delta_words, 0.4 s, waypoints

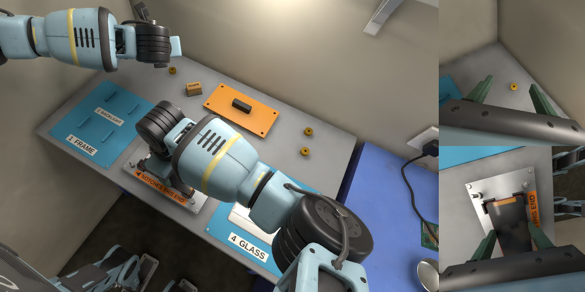R -86 589 230, 0 100 -2, -50 -2 -87, 67. L -145 507 563, -11 71 70, 98 -2 17, 77. Base. Camera 624, 4 89 46, 100 -4 0

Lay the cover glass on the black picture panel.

R down 2 cw 1 open 10 L right 0 B500500500
